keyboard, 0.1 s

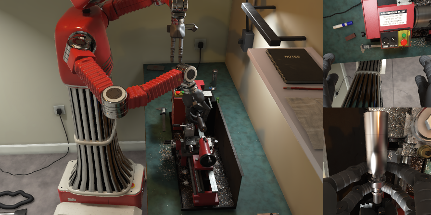R 174 933 1283, 30 95 -5, -95 29 -13, 23, tips 18 -20 146, 18 20 146, -18 12 146, -18 -13 145. L 76 732 1537, 0 100 0, -7 0 -100, 126, tips 18 74 147, 18 -74 147, -18 -74 147, -18 74 147. Camera 1128, 0 56 83, 100 -1 0

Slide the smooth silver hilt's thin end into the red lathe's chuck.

R> a2 f2 w2 i1 x15
